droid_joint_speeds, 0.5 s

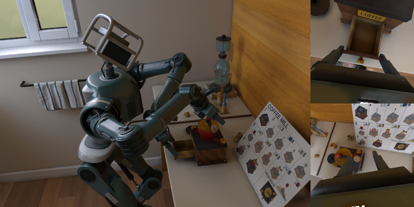R joints 114 49 -95 111 -88 60 27, 509 -112 284, 50 40 -77, 62 -78 1, 60. L joints 111 -11 -117 119 -103 76 146, 313 -36 55, 45 13 -89, 27 -96 0, 105. Torso joints 339. Base. Camera 479 -1116 933, -19 85 -50, 98 18 -6

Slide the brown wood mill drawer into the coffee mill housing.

[0.00, 0.00, 0.00, 0.00, 0.00, 0.00, 0.00, 0.45, -0.01, 0.16, -0.09, -0.11, -0.05, -0.09, -0.24, 0.14, 0.000, 0.000, 0.000, 0.000]
